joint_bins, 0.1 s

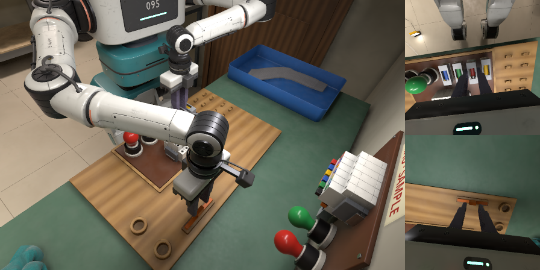R joints 86 27 -84 57 -96 92 24, 606 -235 76, 0 0 -100, 9 -100 0, 36. L joints 96 8 -100 113 -88 79 -69, 302 -28 62, 0 0 -100, -10 100 0, 25. Torso joints 321. Base. Camera 765 -440 613, -43 52 -74, 71 70 8

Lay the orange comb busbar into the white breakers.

128 128 128 128 128 128 128 71 126 128 126 127 125 126 128 0 128 128 128 128
